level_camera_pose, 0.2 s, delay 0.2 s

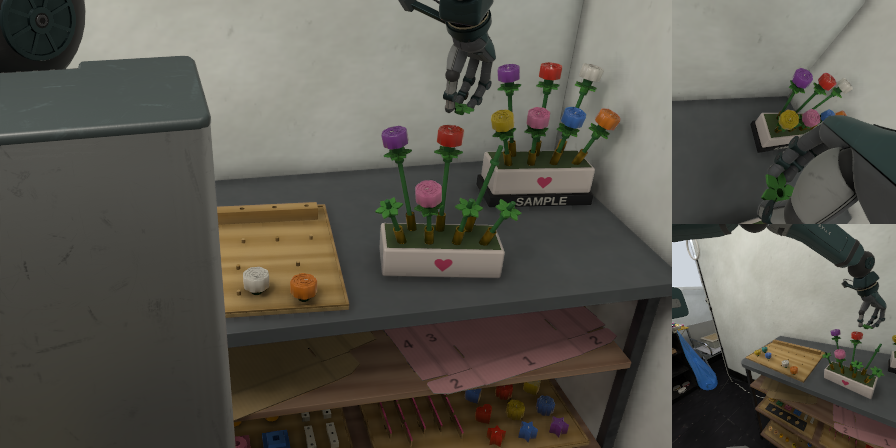R 208 403 1070, -16 99 -4, 69 14 70, 26, tips 15 24 124, 24 61 126, 6 69 125. Base. Camera 669, 1 51 86, 100 -2 0
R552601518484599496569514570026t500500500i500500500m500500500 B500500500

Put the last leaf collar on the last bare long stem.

R569605507482598499578515561012t500503499i500498499
